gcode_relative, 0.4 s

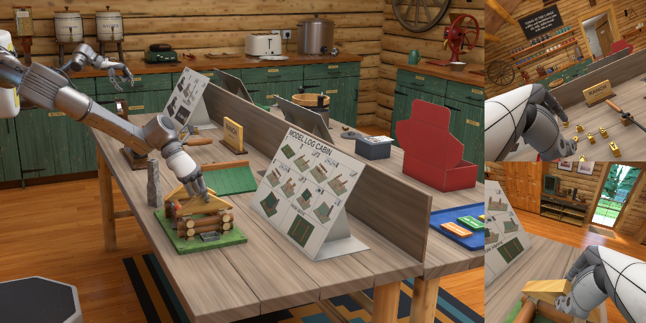R 606 -703 137, 39 -2 -92, 0 -100 2, 10, tips 15 32 134, 16 68 135, 7 48 68, -11 46 60. L 582 348 274, 33 -24 -91, -94 -5 -33, 20, tips 14 -25 134, 17 -76 135, 7 -47 80, -11 -44 71. Base. Camera 168 -2076 729, 36 88 -32, 93 -38 0

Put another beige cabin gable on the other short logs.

T1 G91 G1 X1.2 Y1.6 Z-0.9 A0.0 B0.0 C0.0 S0.0
T2 G91 G1 X-0.3 Y0.3 Z0.1 A0.0 B0.0 C0.0 S20.0
